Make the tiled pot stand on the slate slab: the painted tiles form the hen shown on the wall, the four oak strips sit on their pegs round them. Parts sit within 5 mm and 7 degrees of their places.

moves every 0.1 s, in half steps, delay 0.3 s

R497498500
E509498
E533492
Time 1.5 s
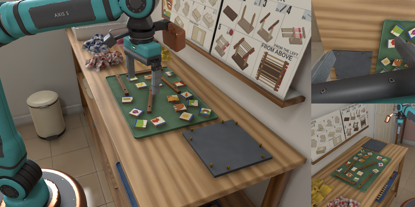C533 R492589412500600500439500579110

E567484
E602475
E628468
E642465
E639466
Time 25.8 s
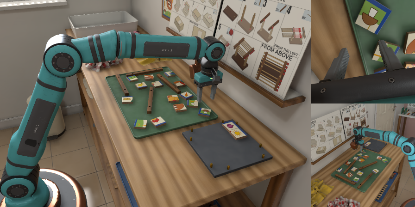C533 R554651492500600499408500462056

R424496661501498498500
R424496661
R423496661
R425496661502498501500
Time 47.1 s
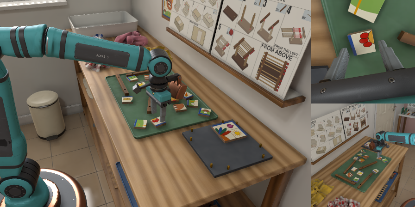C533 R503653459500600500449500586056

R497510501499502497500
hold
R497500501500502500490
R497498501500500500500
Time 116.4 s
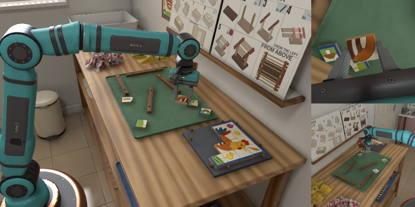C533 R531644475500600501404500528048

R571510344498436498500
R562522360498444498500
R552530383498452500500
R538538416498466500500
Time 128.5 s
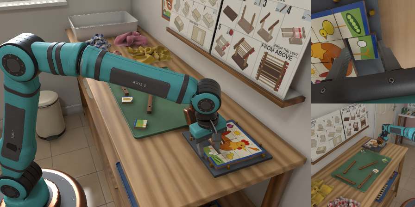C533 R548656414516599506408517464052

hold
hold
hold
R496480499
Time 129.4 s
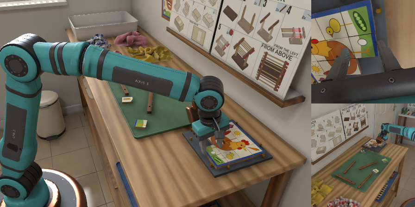C533 R549653414516599506408517464052

R353472590495532520500
R342484597494534519500
R342494599498534516500
R343500602498534510500
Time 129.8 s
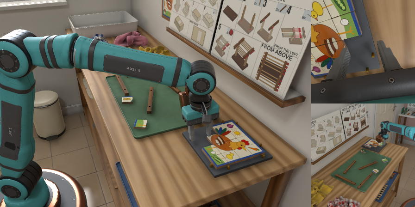C533 R536645422508600502404508472052

R343504602501534504500
R345510601502534502500
R361522589502530500500
R384532575502526500500
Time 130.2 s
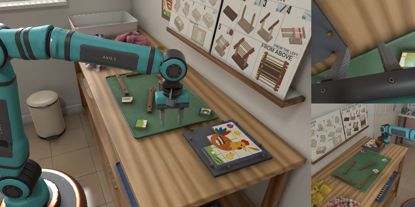C533 R512644438500600500400500491052

R415540556500518500500
R444540537500512500500
R468528521
hold
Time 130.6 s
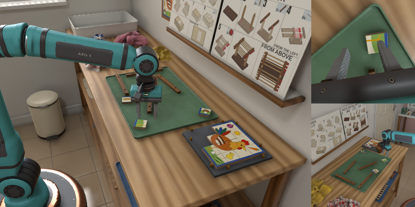C533 R491648452501600500400501507052

hold
hold
R498500500
hold
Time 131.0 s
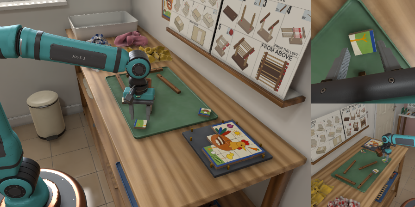C533 R486652455501600499401501511052

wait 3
R498498498
hold
hold
R498514500502502500500
R500530500
R500538500
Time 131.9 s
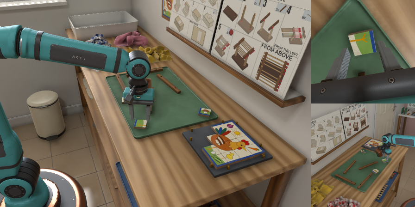C533 R486653455500600500401500511052

R500534500
R498520500
R496512500
hold
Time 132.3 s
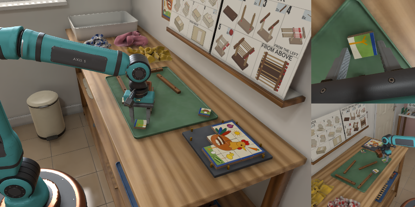C533 R486656455500600500401500512052

R498500500500500500494
hold
hold
hold
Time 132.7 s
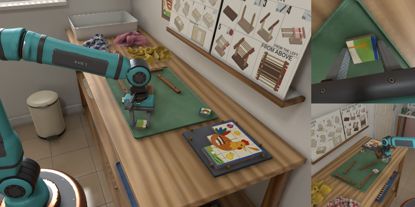C533 R486659455500600500401500512052

R498492500
R498472500
R500448498
R511430491500496500500
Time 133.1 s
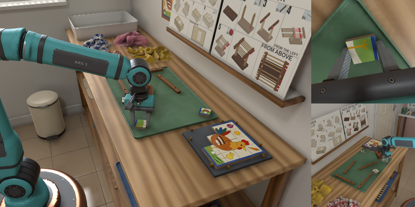C533 R486660455500600500401500512048

R528426481500492500500
R564436462498484500500
R597448446498476500500
R621466432500470500500
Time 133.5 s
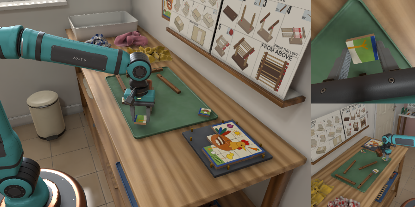C533 R487652455500600500401500511048

R631482426500466500500
R632492422500464500500
R632496422498464498500
R632502422498466498500
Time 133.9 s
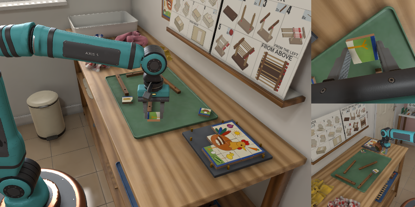C533 R502644446500600500400500498048

R628510426498466498500
R615522433500470500500
R596532445500474500500
R568538459500482500500
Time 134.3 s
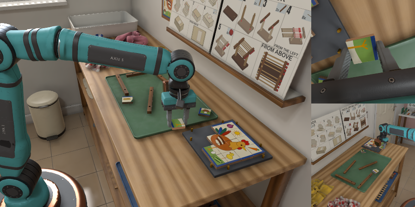C533 R523644434500600500402500479048

R544538475499488497500
R523526485
hold
hold
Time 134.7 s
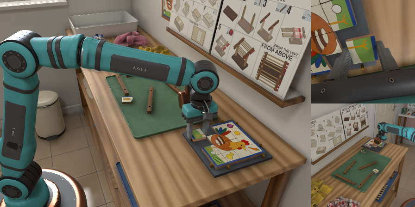C533 R538650425499600501406500465048

hold
R497498501
hold
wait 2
R497494501
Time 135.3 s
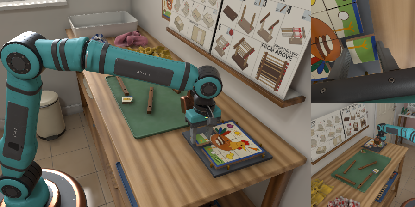C533 R541653424500600500407500464048

hold
hold
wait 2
R497512501
R498524499
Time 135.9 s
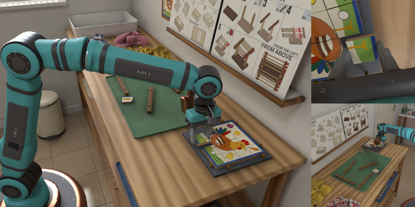C533 R541652424500600500407500464048

R498530499
R499524497
R499514497
R499506497
hold
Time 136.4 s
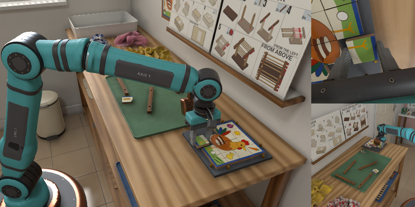C533 R541656424500600500407500464048

R498498499500498500504
hold
hold
R496494500504500491500
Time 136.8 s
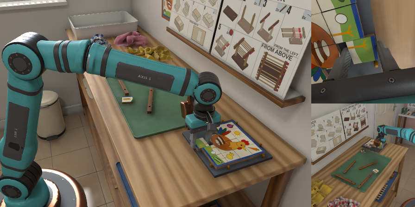C533 R541658424500600500407500464048

R496488500507500481500
R497484501510502474500
R499482502510500474500
R509488506508500480500
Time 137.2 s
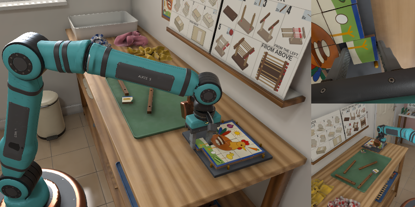C533 R541658424501600500407501463052

R516492508
R520496508
R520498508
R512498507
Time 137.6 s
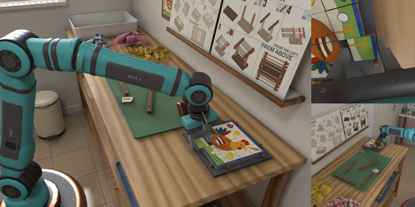C533 R541656424514599506408515464052

R507496505
hold
hold
hold
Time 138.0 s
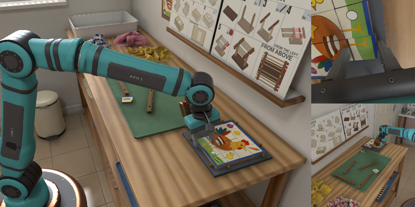C533 R545656425516599507408517464052

hold
R496480500
R495462502
R494442515498492506500
R499436536494482510504
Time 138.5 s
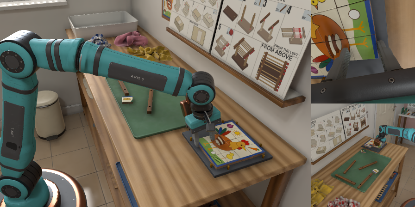C533 R545656426516598507408517464052

R506444576491462516500
R512458614488444517500
R516474639487432518500
R516488652488426516500
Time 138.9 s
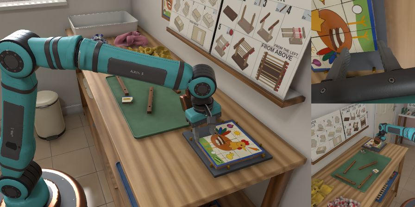C533 R545648428513599506410514459056

R519498656490424510500
R520510653495426506500
R519520639497434503500
R515532617500444500500
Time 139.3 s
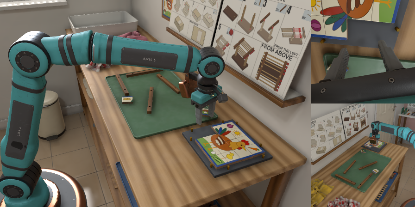C533 R547644447503600502426504433056

R510538585500458500500
R506538555502472499500
R502526532
hold
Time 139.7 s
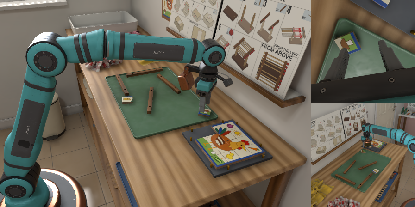C533 R551647469500600499456499410056

hold
hold
R498498501
hold
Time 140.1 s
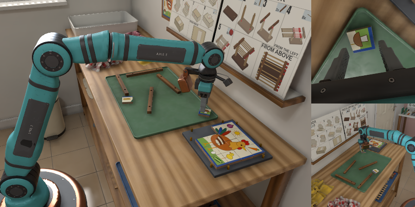C533 R552652476500600500468500405056

R498506501
R498522501
R498532501
R498536501
R497526499
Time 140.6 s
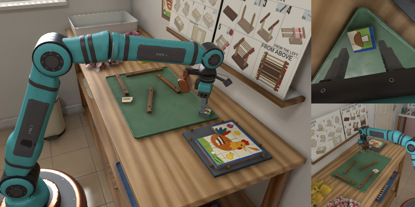C533 R552654477500600500468500405056

R497516499
hold
hold
R498498501500500500490
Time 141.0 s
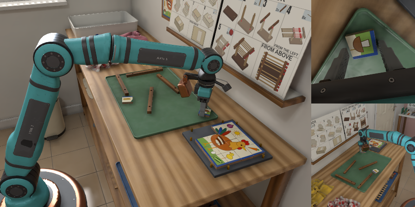C533 R552658477500600500468500405056

hold
hold
hold
R496484501
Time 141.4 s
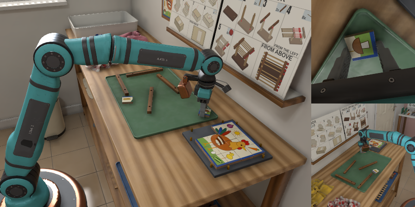C533 R552659476500600500468500405048

R496460501
R493436492500504500500
R490424476500514500500
R481428443500536500500
R468438405500562500500
R456458373500584500500
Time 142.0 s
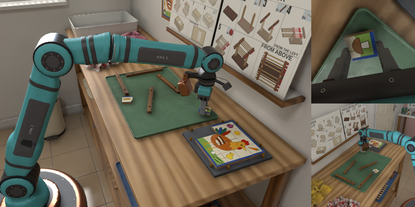C533 R552655477500600500468500405048

R449482355500594500500
R452504359500592500500
R457524375500582500500
R465534405498564499500
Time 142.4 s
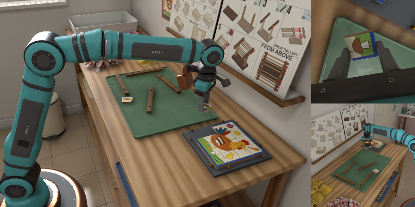C533 R548645464500600500443500418048

R475540433498546499500
R484532459498528499500
R490520480
hold
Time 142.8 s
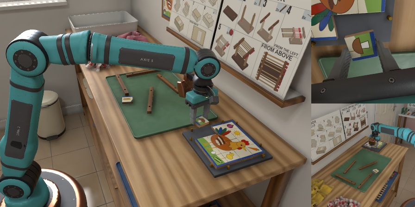C533 R541648444500600501412500452048

R496500499
hold
hold
hold
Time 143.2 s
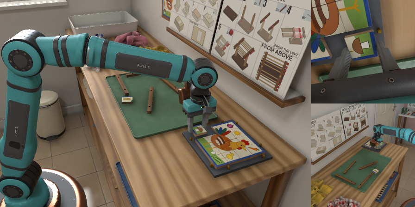C533 R539652439500600500407500463048

R498510499
R499522497500502500500
R499526497
R500522496
R499512497
R499506497
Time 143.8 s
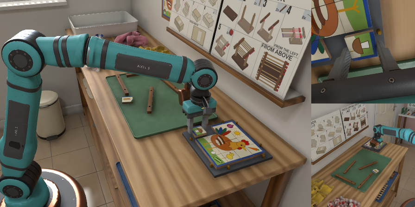C533 R539654438500600500407500464048

hold
R498500499500500500504
hold
hold
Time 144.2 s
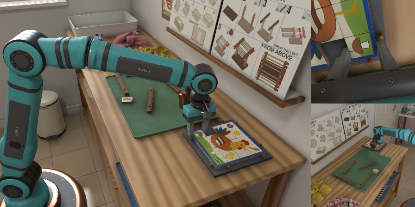C533 R540657438500600500407500464048

R497496501
hold
hold
hold
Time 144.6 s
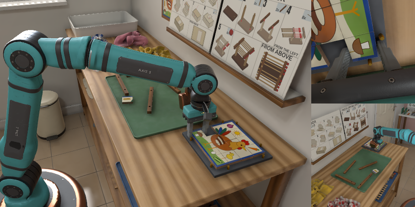C533 R540658438500600500407500464052

R496480500
R495462502500502500500
R485442511500510500500
R468434526500522500504
R435436555500546500500
R405444582500568500500
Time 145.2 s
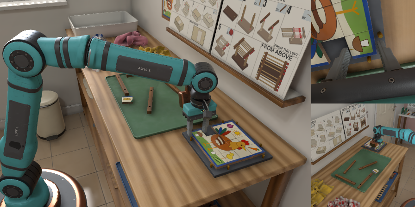C533 R539655438500600500406500465052

R381462602500584500500
R374478609500590500500
R371492610500592500500
R372496610502592500500
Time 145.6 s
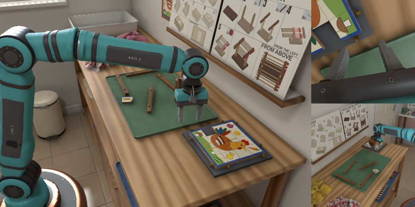C533 R530645447500600500401500489056

R370498613502594500500
R370498613502594499500
R371498613502594499500
R370498611500594500500
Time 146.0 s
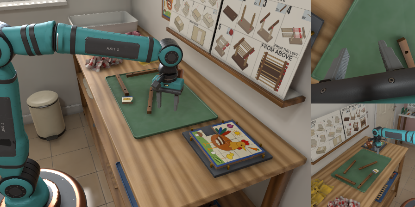C533 R510644464500600500408500539056

R372502612501594502500
R374510610502592501500
R386522597502582501500
R403532581503568499500
